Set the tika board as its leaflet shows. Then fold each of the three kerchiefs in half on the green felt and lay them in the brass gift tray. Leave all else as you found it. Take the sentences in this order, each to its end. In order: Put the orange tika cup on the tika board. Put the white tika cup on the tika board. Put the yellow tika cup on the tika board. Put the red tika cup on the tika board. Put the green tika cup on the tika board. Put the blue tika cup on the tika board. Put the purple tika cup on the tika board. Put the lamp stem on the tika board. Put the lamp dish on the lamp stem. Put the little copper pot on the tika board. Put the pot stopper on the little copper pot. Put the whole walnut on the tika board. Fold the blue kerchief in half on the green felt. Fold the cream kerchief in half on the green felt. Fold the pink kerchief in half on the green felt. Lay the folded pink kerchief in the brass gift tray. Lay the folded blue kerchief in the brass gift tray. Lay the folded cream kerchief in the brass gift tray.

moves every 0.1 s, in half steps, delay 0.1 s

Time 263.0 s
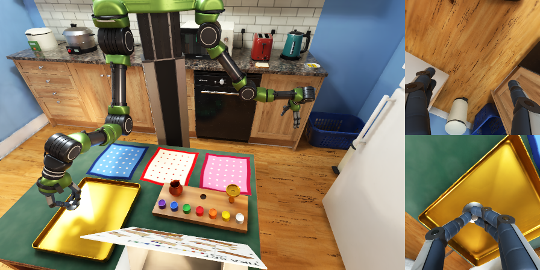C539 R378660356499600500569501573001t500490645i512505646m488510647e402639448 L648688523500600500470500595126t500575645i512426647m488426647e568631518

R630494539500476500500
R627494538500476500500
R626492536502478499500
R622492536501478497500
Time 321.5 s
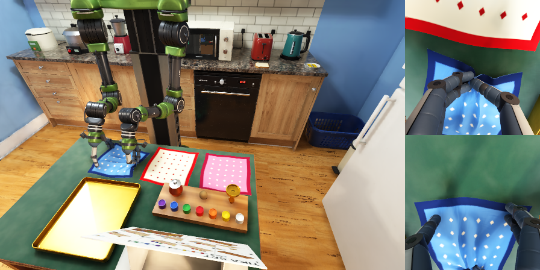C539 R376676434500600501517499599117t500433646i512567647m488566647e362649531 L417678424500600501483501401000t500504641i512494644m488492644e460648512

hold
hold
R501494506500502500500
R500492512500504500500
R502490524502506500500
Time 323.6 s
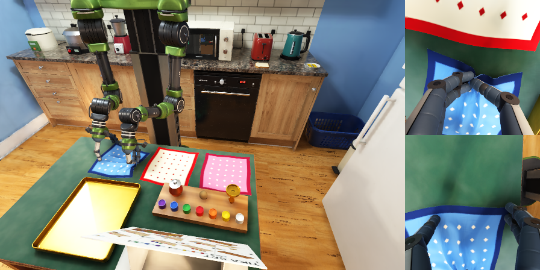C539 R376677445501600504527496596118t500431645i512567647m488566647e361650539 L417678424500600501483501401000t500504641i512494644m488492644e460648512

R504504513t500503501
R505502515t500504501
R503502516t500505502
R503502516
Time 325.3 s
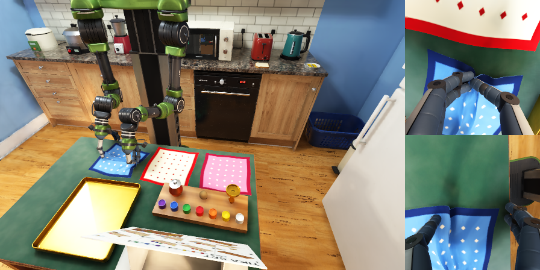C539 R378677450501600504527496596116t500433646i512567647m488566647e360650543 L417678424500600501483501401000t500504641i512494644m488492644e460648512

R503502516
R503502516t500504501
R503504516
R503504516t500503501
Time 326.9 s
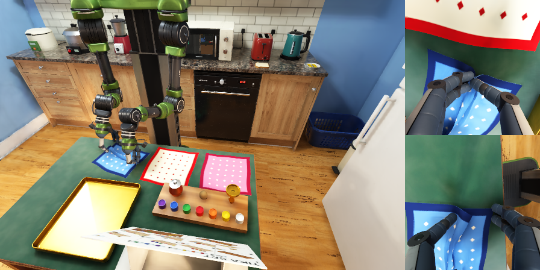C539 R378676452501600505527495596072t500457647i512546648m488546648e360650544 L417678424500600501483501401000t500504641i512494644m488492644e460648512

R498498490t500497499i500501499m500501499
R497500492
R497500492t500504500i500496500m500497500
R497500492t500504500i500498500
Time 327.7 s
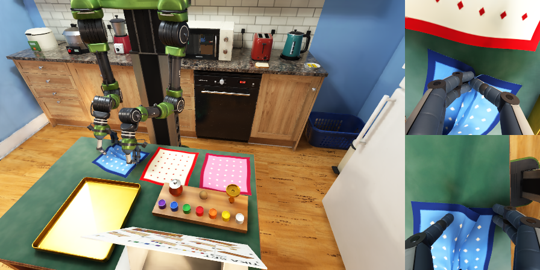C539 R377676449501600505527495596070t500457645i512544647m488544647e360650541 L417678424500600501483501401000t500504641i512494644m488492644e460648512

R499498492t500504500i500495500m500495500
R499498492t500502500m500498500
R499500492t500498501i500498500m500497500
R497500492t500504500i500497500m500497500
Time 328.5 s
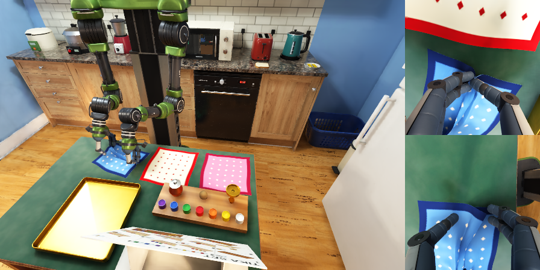C539 R377676446501600505527495596052t500466645i512535646m488535647e361650539 L417678424500600501483501401000t500504641i512494644m488492644e460648512

R499500492t500504500i500495500m500495500
R497498492t500499501i500500501m500500501
R497498492t500505499i500496499m500496499
R497498492t500502500i500497500m500497500
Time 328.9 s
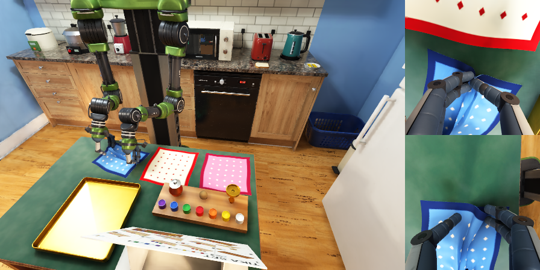C539 R376677445501600505527495596041t500471645i512530647m488530647e361649538 L417678424500600501483501401000t500504641i512494644m488492644e460648512

R499500492t500504501i500495500m500495500
R499500492t500503501i500496501m500496501
R499500492t500504500i500496500m500496500
hold
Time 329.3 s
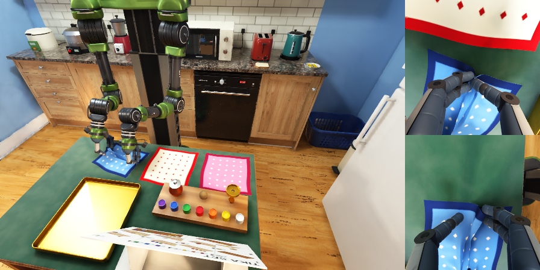C539 R376677443501600505527495596033t500475645i512525647m488525647e361649537 L417678424500600501483501401000t500504641i512494644m488492644e460648512

Rt500508497i500494498m500494498
Rt500501500i500498500m500498500
Rt500503500i500498500m500497500
Rt500497502i500500501m500501501
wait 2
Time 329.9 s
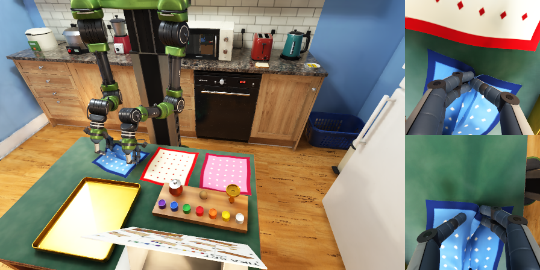C539 R376677443501600505527495596024t500480645i512521646m488521646e362649536 L417678424500600501483501401000t500504641i512494644m488492644e460648512

hold
R501500504t500502500i500499500m500499500
R501502506498500500500t500507498i500495499m500495499
R501502508496500501500t500505500i500495500m500495500
R501504508t500505500m500495500
R504502510t500503501i500496501m500496501
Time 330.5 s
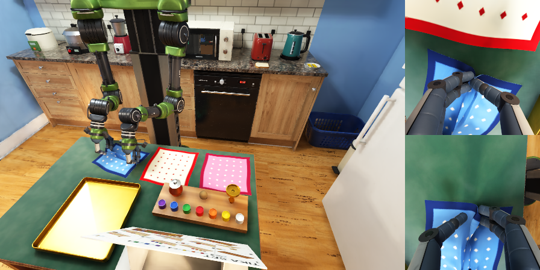C539 R376677443501600505527495596019t500482645i512518646m488519646e361649537 L417678424500600501483501401000t500504641i512494644m488492644e460648512

R503502508t500503500i500496500m500495500
Rt500509497i500493498m500493498
R501500504t500518492i500487495m500487495
Rt500517492i500487495m500488495
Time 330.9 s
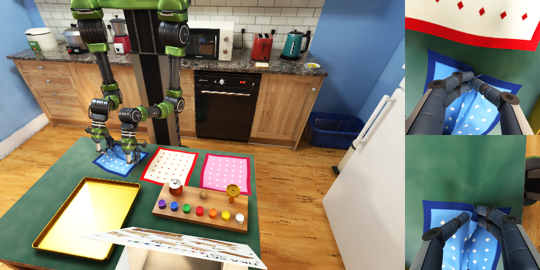C539 R376677444501600503527496596008t500487645i512513646m488512646e361649538 L417678424500600501483501401000t500504641i512494644m488492644e460648512

Rt500513494i500489496m500490496
R501500504t500517490i500485493m500484493
Rt500518490i500485493
R501500504t500518489i500485492m500484492
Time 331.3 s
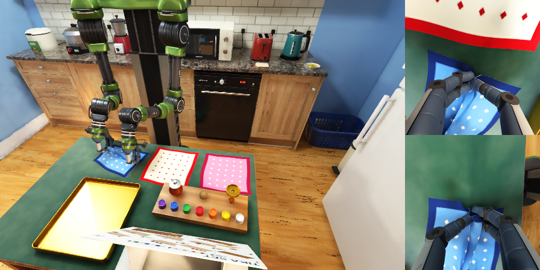C539 R376677444501600504527496596000t500495642i512507644m488508645e361650538 L417678424500600501483501401000t500504641i512494644m488492644e460648512

Rm500484492
hold
Ri500485493
hold
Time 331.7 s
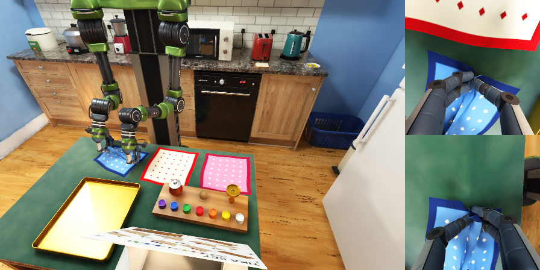C539 R376677445501600504527496596000t500495642i512507644m488508645e361650539 L417678424500600501483501401000t500504641i512494644m488492644e460648512

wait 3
R500496502 L501494504
R500492502 L501490506
R500486502498498500500 L501484508
R500482502 L502478512
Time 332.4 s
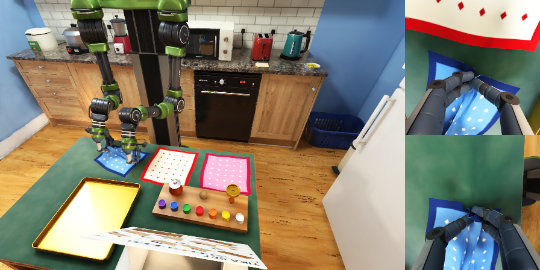C539 R376677445501600504527496596000t500496641i512507644m488507645e361650539 L417678424500600501483501401000t500504641i512494644m488492644e460648513

R499478504 L503472516
R499474504498498500500 L503466518
R499472504498496500500 L503464520498500500500
R499472506 L504464522
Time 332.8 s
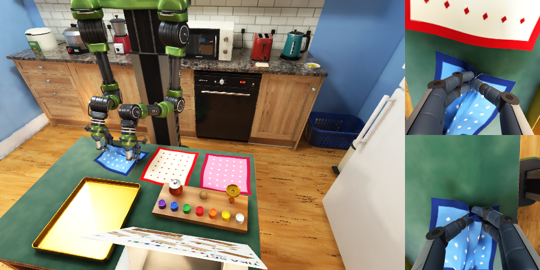C539 R376674445501600503526497597000t500496641i512507644m488507645e361650538 L417674426500600500483501401000t500504641i512494644m488492644e460649513

R499472506498496500500 L506466523
R499472506 L506468523
R499472506 L504468526
R499474508500498500500 L504468526
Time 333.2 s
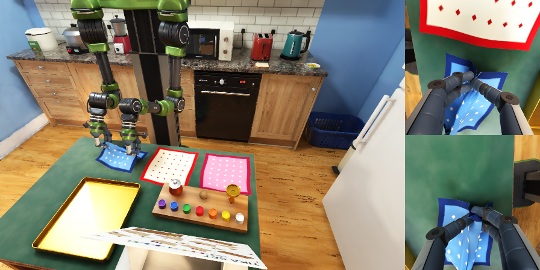C539 R376670445500600502524498597000t500496641i512507644m488507645e361649538 L418668429500600500483500401000t500504641i512494644m488492644e461649514

R500474510500498500500 L504468526
R502474512498496500500 L505470528
R502474512 L505470530
R502474514 L505472530
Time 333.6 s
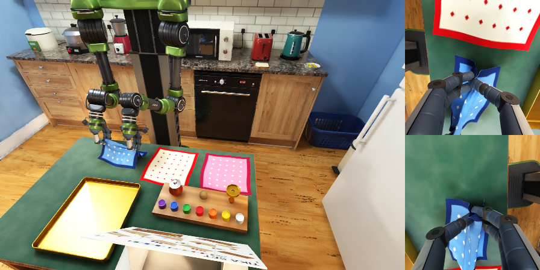C539 R376666447500600501523499597000t500496641i512507644m488507645e361649538 L419663433500600500483500401000t500504641i512494644m488492644e461649515

R500474514 L506472532
R500474514500498500500 L506472532
R501474516 L506474532
R501476516 L506474532
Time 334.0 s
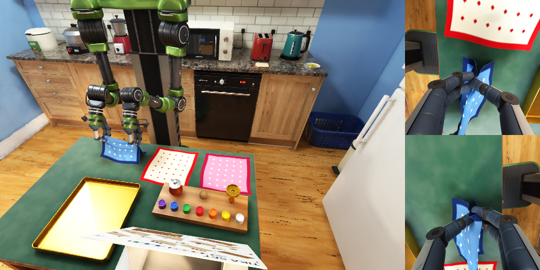C539 R376662449500600501521499598000t500496641i512507644m488507645e361649538 L420659438500600500483500401000t500504641i512494644m488492644e462649517

R501478516498498500500 L506476532
R501480516 L505480530
R502484514 L504484524
R502488510 L503490518
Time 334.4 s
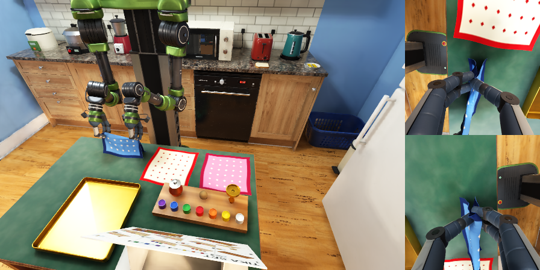C539 R376658451500600500520500598000t500496641i512507644m488507645e361649538 L420655442500600500483500401000t500504641i512494644m488492644e463649519

hold
L501496506
hold
L500498502
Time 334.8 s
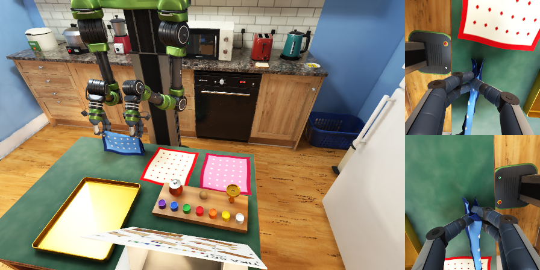C539 R376657452500600500520500598000t500496641i512507644m488507645e361649538 L421654444500600500483500401000t500504641i512494644m488492644e463649519

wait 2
R500500498 L500500498
R499500494 L499500492
R498502486 L497502484
R497502480 L496504478
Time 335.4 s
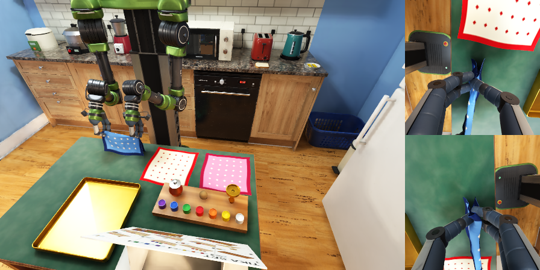C539 R376657452500600500520500598000t500496641i512507644m488507645e361649538 L421654444500600500483500401000t500504641i512494644m488492644e463649519

R496506474 L495508472
R495508470 L494508468
R494508468 L496510466
R494508468 L496510466
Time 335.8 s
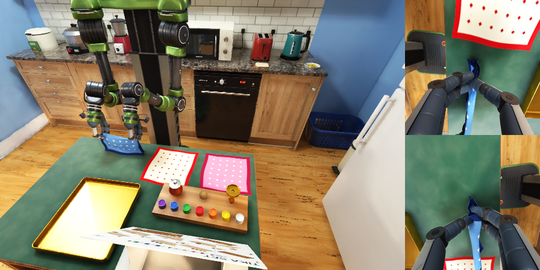C539 R375658448500600500520500598000t500496641i512507644m488507645e362649535 L420655440500600500483500401000t500504641i512494644m488492644e461649516

R494508468 L494512467
R495510470 L494512467
R494512468 L494514468
R495514470 L494516468
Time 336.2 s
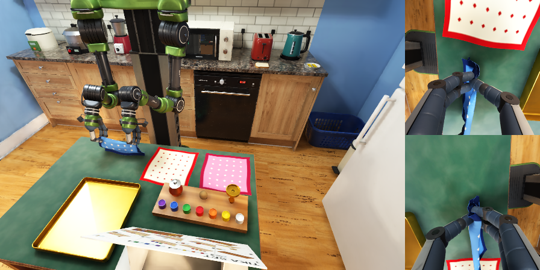C539 R375659442500600500520500598000t500496641i512507644m488507645e362649531 L419657434500600500483500401000t500504641i512494644m488492644e460648513

R495516470 L494518468
R495516470 L494518468
R495516470 L495518470
R495518472 L495520470
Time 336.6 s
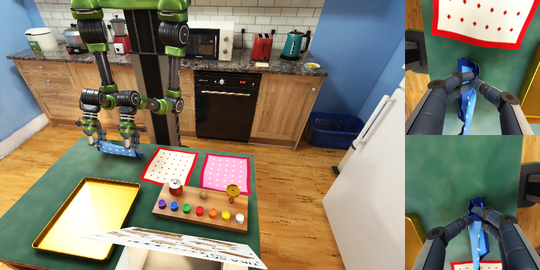C539 R374662438500600500520500598000t500496641i512507644m488507645e363648528 L418660429500600500483500401000t500504641i512494644m488492644e458648510

R495520472 L495522470
R495520472 L495522470
R495520472 L495522470
R495518472 L495522470
